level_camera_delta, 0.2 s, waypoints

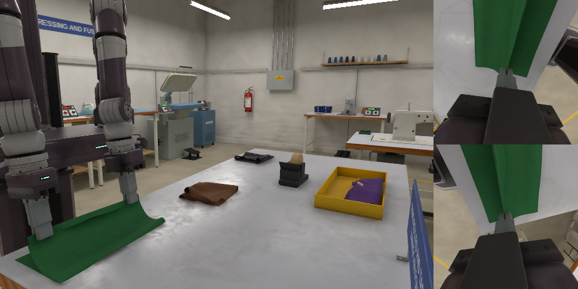R -340 277 546, 14 99 -8, 85 -16 -50, 2. L -221 279 733, 14 99 -8, -85 16 50, 2. Base. Camera 1195, 0 19 98, 100 0 0

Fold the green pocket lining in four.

R487528509500500500498 L490526506500500500498 B500499500
